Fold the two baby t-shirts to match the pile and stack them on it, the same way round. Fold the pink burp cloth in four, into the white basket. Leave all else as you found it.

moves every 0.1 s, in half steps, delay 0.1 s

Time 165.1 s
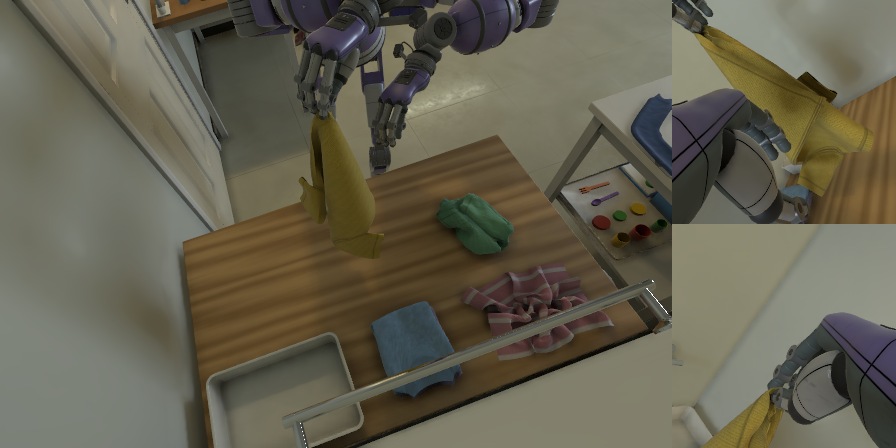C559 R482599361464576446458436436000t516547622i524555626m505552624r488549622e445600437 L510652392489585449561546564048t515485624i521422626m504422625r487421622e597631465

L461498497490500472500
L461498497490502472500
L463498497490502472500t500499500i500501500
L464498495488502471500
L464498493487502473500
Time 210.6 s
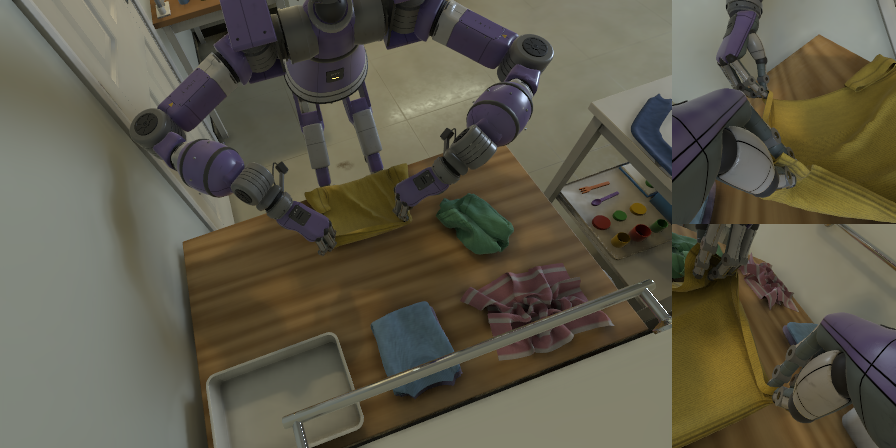C559 R470693350518598489585479452000t516548621i525555626m504553624r488548622e376649403 L517693369481598492592520534000t513457624i522449626m502452626r487454621e592651439

R484500526502504501500 L488500519500504500500 B512496510
R484500526500504500500 L488500519500504500500 B511496510
R483500522500504500500 L487500517 B510496510
R486500519 L490500514502502501500 B509497509
R488500519500502500500 L490500514500504500500 B508497507
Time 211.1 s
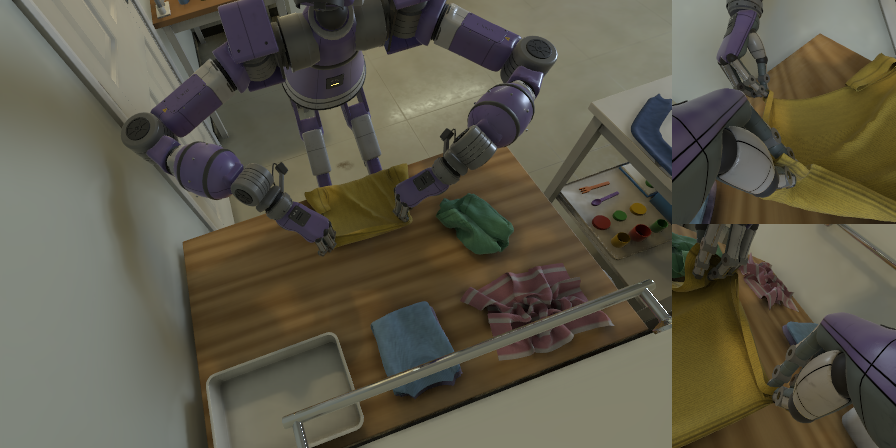C559 R470693350518598490585479451000t516548621i525555626m504553624r488548622e374647400 L517693369482598492592520534000t513457624i522449626m502452626r487454621e593651438

R489500515500504500500 L492500512 B507498506
R490500514 L493500510500502500500 B506498506
R493500510 L495500509 B505498505
R495500509 L496500505 B504498503
R494500505 L497500503 B503499502
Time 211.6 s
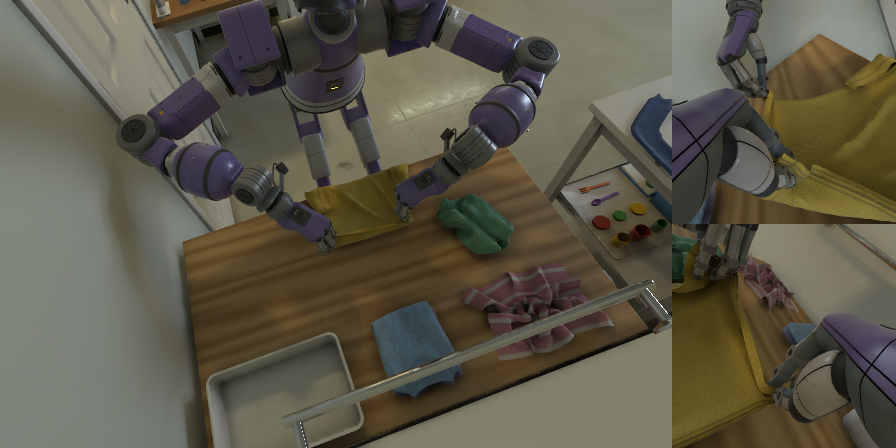C559 R470693350518598490585479452000t516548621i525555626m504553624r488548622e372645396 L518693369481598493592520534000t513457624i522449626m502451626r487454621e594652437

R495500503499502502500 L497498503500502500500
hold
R499500502
hold
hold
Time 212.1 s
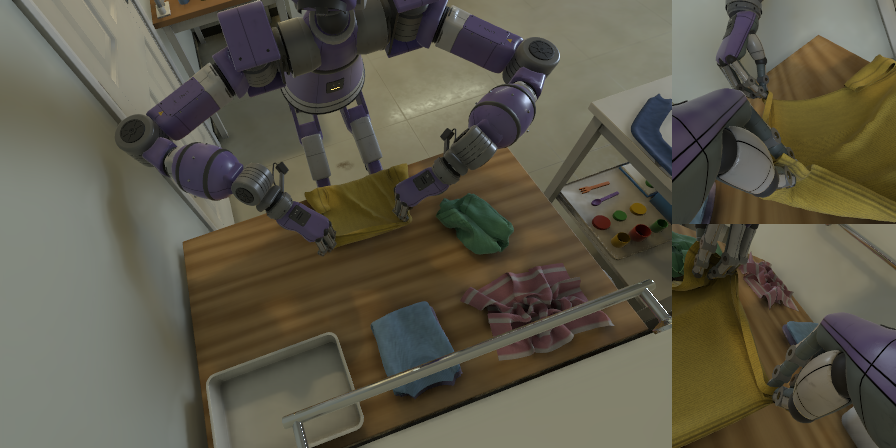C559 R470693350518598490585479451000t516548621i525555626m504553624r488548622e372645396 L517693370481598493592520533000t513457624i522449626m502451626r487454621e594652437

L500500500
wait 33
R499502496 L499502496
R499504489 L498504493
R499508481501502502500 L497508489501500498500
R499510475 L496512484
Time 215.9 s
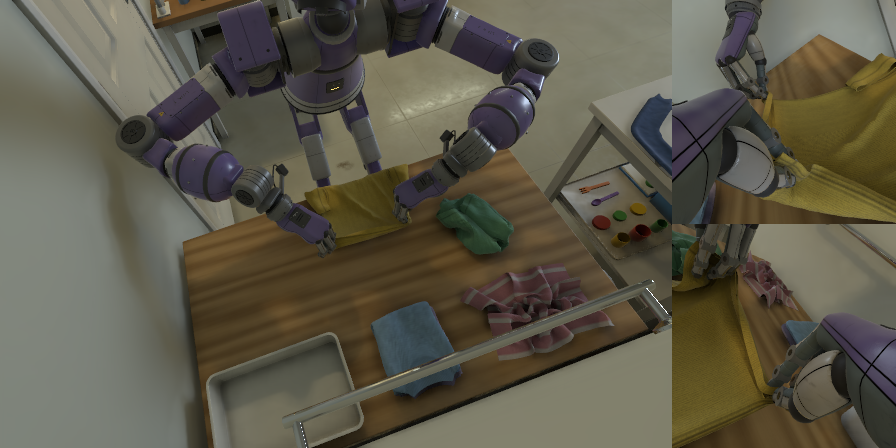C559 R470694348517598490585480451000t516548621i525555626m504553624r488548622e373646395 L517694368482598493592520533000t513457624i522449626m502451626r487454621e593652436

R500512471503502503500 L496514480501500496500
R502514467503502505500 L497514476
R502516465503502505500 L497514474501498496500
R502516465503502505500 L499514475501498496500
R504514466503502505500 L502514473
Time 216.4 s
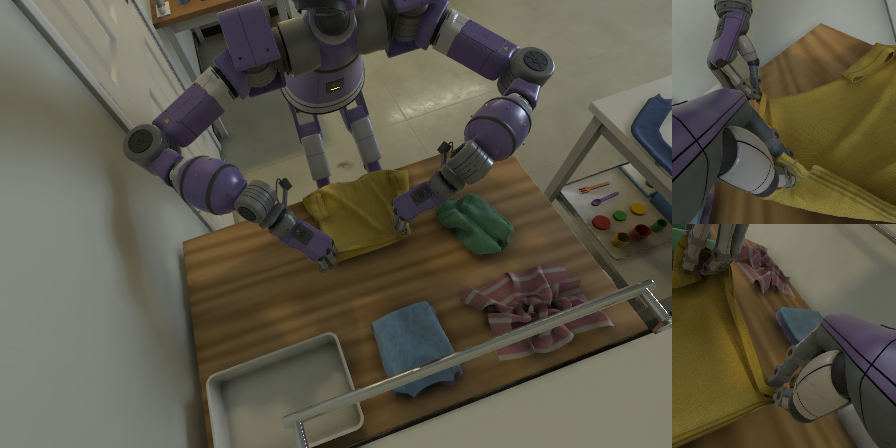C559 R470697341514599492584484449000t516548621i525555626m504553624r488548622e377648392 L516697363484599494593517534000t513457624i522449626m502451626r487454621e590653431

R506514466503502505500 L504514472501498496500
R508516467503502505500 L504516472
R508516467503502505500 L507514471501498496500
R508516467502502507500 L509514469501498496500
R508516467502502507500 L510514467501496496500
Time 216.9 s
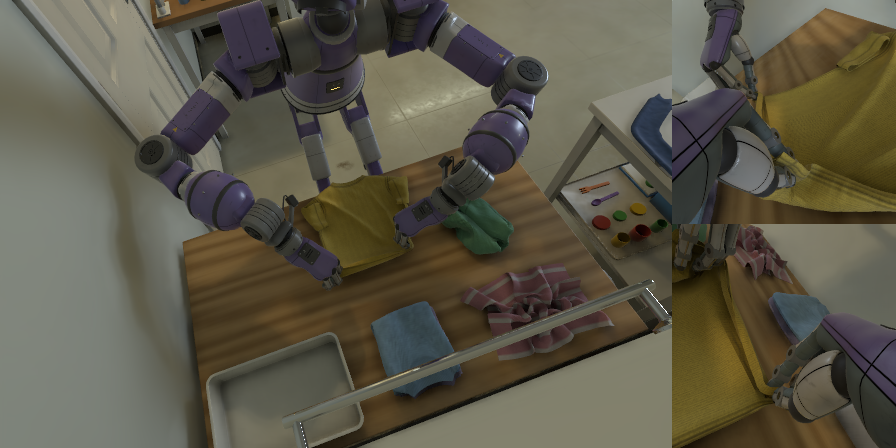C559 R472701332509599495584490447000t516548621i525555626m504553624r488548622e383651386 L517701355487599496593514535000t513457624i522449626m502451626r487454621e586655426

R510516467504504507500 L508516467501496496500
R510516467504504507500 L507516469501496496500
R512516468504504507500 L509514469499496496500e485496481
R512516468504502507500 L512514468499496496500e484492478
R512516468504502507500 L514516469502496494500e481498480
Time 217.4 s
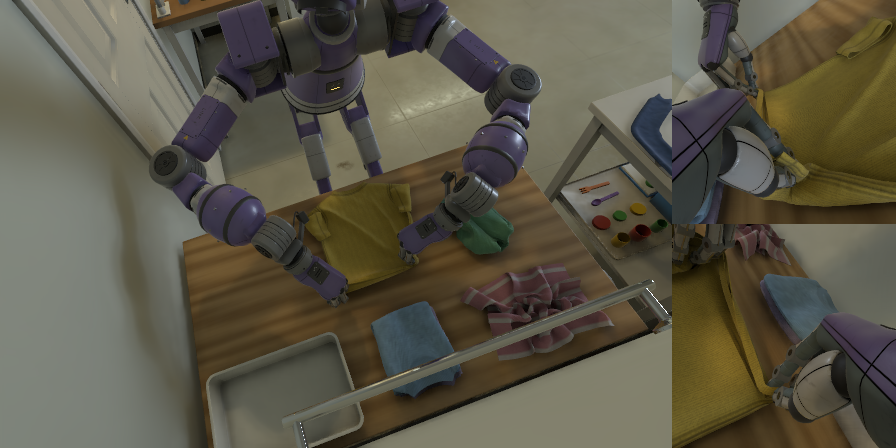C559 R475706323502600499583498444000t516548621i525555626m504553624r488548622e394654379 L520706346491600496592510538000t513457624i522449626m502451626r487454621e581655420

R514516469504504507500 L513516471502496494500e481500482
R513516472506504508500 L513514472501496496500
R511512476504504507500 L512512474501496496500
R510510482502502507500 L510510482501498496500
R506506487503502505500 L508506488
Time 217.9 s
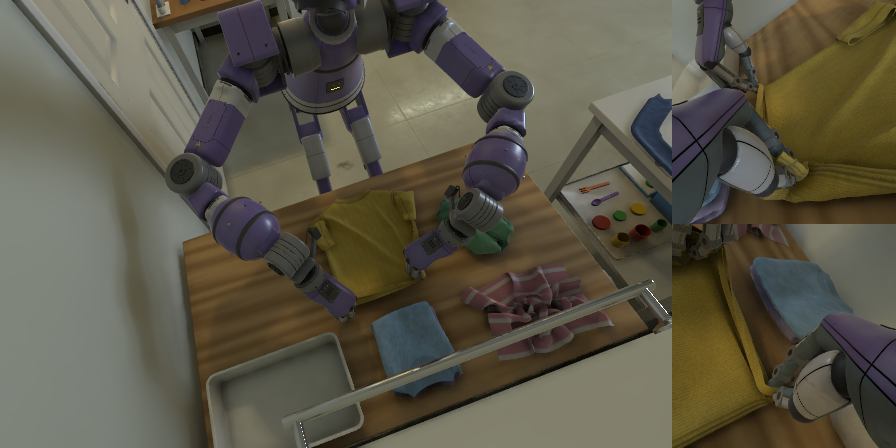C559 R478710316495600504581506442000t516548621i525555626m504553624r488548622e403655374 L523709339494600498591506541000t513457624i522449626m502451626r487454621e576655415

R504502495
L501502498
hold
hold
R500502500498500501500t502518491i495483493 L502500501
Rt501512494i496487494m500496498r500502500
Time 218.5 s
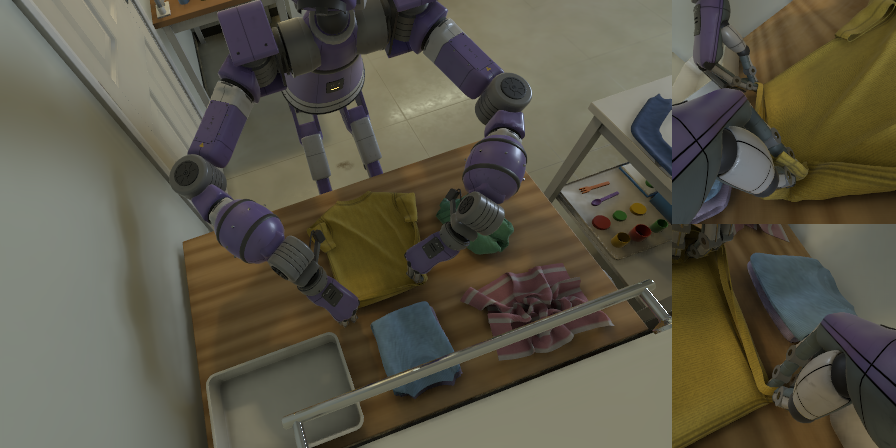C559 R479710316495600504581507442000t516548621i525555626m504553624r488548622e404655373 L524710338495600498591506541000t513457624i522449626m502451626r487454621e575656415

Rt500497500i497498498m500503500r500507500
Rt500487503i498504499m500507501r500513501
Rt500484503i498504499m500508501r500510500
Rt501485503i499504500m500505501
Rt500494501i500502500
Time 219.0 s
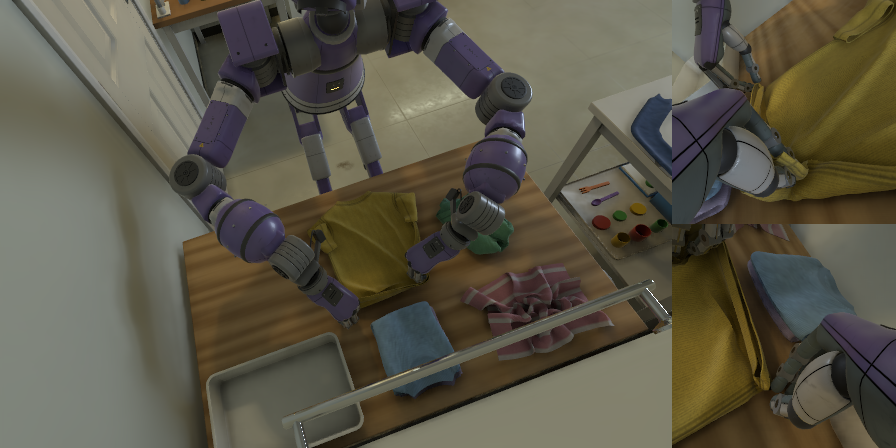C559 R479710315494600504581507442009t515535624i521559625m504560625r488560622e404655374 L524710339495600498591505541000t513457624i522449626m502451626r488456620e575656415

Rt500497500i500503500m500502500r500503500
R499498498m500503500r500503500
R497494497500498500500i500503500r500503500
R495488494t500497500i500504500m500504500r500504500e496488499
R494482494499496498500
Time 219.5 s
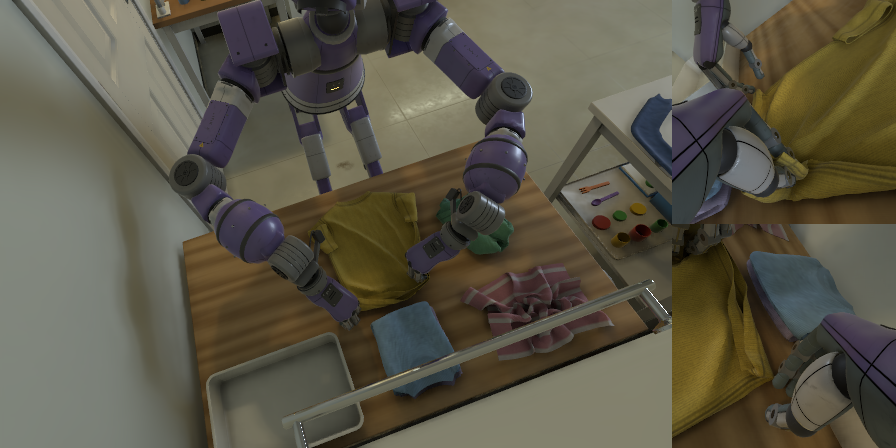C559 R478710315494600503581507442017t515531624i521563625m504563625r488563622e404655373 L524710339495600498591505541000t513457624i522449626m502451626r488457619e575656415

R490474497497494495500t500496500i500503500m500503500r500504500
R489468501497492495500i500502500m500502500
R491468508497490497500
R495470515497490497500t500499500i500502500m500502500r500501500
R499466525499488498500t500499500
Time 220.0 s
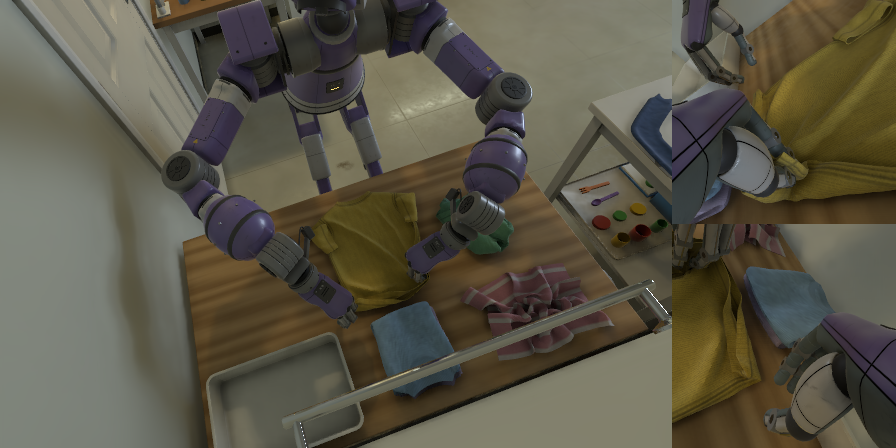C559 R476702315497600501585503448026t515526624i521567625m504567625r488568622e399652375 L524710339495600498591506541000t513457624i522449626m502451626r488457619e575656415

R498458533499484496500r500501500
R501464544499480496500t500499500
R505476554501478498500t500499500
R515486561500476500500
R523488563500474500500e491492503
